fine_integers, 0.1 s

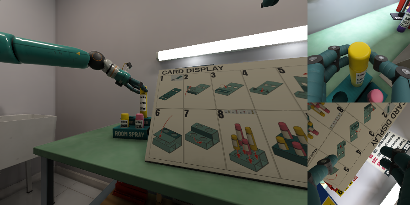R 447 -18 313, 59 59 -55, 0 68 74, 73, tips 0 -46 146, 12 44 146, -12 45 147. L 528 438 215, 84 -29 -46, -33 -95 0, 26, tips 0 23 145, 12 -20 146, -12 -22 146. Base. Head 40 0. Camera 166 58 153, 76 65 0, 65 -76 0
44709,-1827,31340,3388,23328,10238,7272,0,-4551,14575,1152,4394,14648,-1151,4470,14686,52767,43821,21474,25123,-4222,15254,2633,0,2263,14508,1152,-1955,14621,-1152,-2205,14602,0,0,0,7063,-13

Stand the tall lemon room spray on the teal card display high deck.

44701,-1830,31344,3387,23327,10238,7283,0,-4608,14573,1152,4451,14689,-1151,4413,14653,52757,43810,21088,25126,-4226,15244,1171,0,58,13630,1152,-451,14118,-1152,-62,13741,2,10,0,7073,9
